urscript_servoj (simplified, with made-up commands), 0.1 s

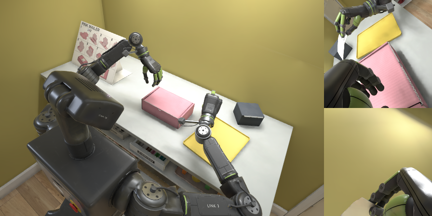R joints 64 49 -68 111 148 42 -83, 622 -132 997, 90 26 -35, 33 10 94, 0, tips 15 40 124, 25 49 125, 6 52 124, -10 43 56, -22 42 51. L joints 89 33 -55 67 105 -98 -45, 538 167 985, -1 0 -100, -8 100 0, 26, tips 15 -26 125, 21 -67 125, 4 -68 125, -12 -68 122, -28 -70 109. Torso joints 268. Base. Camera -123 -348 1565, 62 41 -67, 59 -80 7
right: servoj([1.1137, 0.8497, -1.1854, 1.9395, 2.5808, 0.7255, -1.4472])
right: rq_move(255)
right: set_thumb([0.015, 0.040, 0.124])
right: set_index([0.025, 0.049, 0.125])
right: set_middle([0.006, 0.052, 0.124])
right: set_ring([-0.010, 0.043, 0.056])
right: set_little([-0.022, 0.042, 0.051])
left: servoj([1.5546, 0.5814, -0.9540, 1.1756, 1.8283, -1.7033, -0.7923])
left: rq_move(185)
left: set_thumb([0.015, -0.026, 0.125])
left: set_index([0.021, -0.067, 0.125])
left: set_middle([0.004, -0.068, 0.125])
left: set_ring([-0.012, -0.068, 0.122])
left: set_little([-0.028, -0.070, 0.109])
set_torso([0.268])
set_base([0.000, 0.000, 0.0000])

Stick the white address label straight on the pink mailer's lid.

right: servoj([1.1088, 0.7052, -1.2340, 2.0141, 2.5791, 0.9840, -1.5825])
right: set_thumb([0.018, 0.052, 0.120])
right: set_index([0.022, 0.042, 0.123])
right: set_middle([0.006, 0.048, 0.122])
right: set_little([-0.021, 0.041, 0.052])
left: servoj([1.5543, 0.5821, -0.9537, 1.1767, 1.8285, -1.7030, -0.7921])
set_base([0.000, 0.000, -0.0001])
